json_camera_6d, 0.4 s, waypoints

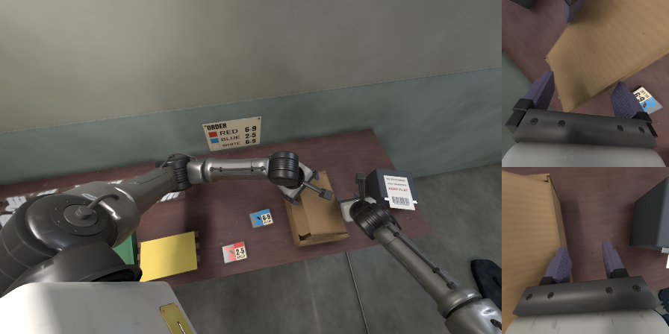R 337 117 719, 9 -15 99, 97 -23 -12, 52. L 168 67 668, 48 36 80, -63 77 3, 93. Base. Camera 778, 0 -48 -88
{"right": {"position": [0.337, 0.117, 0.719], "rotation": [-0.246, -0.961, -0.123, 0.965, -0.232, -0.118], "gripper": 0.052}, "left": {"position": [0.168, 0.067, 0.668], "rotation": [0.605, 0.522, -0.601, -0.634, 0.773, 0.033], "gripper": 0.093}, "base": [0.000, 0.000, 0.000]}

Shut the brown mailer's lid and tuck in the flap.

{"right": {"position": [0.331, 0.118, 0.719], "rotation": [-0.247, -0.961, -0.127, 0.966, -0.234, -0.107], "gripper": 0.054}, "left": {"position": [0.182, 0.059, 0.659], "rotation": [0.612, 0.514, -0.601, -0.618, 0.785, 0.042], "gripper": 0.092}, "base": [0.000, 0.000, 0.000]}
